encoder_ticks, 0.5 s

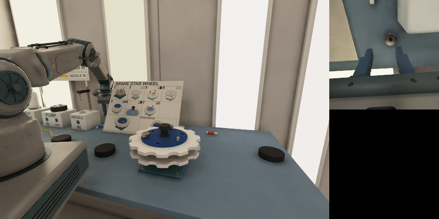R joints 7 69 13 48 -14 65 25, 757 -20 916, 0 -1 -100, 36 93 -1, 40. Torso joints 600. Base. Camera -269 -328 1172, 97 -5 -23, -6 -100 -2
2123,2829,2200,2590,1886,2790,2337,40,600,0,0,2048

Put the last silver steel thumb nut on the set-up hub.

2114,2825,2199,2626,1888,2754,2353,40,600,0,0,2048
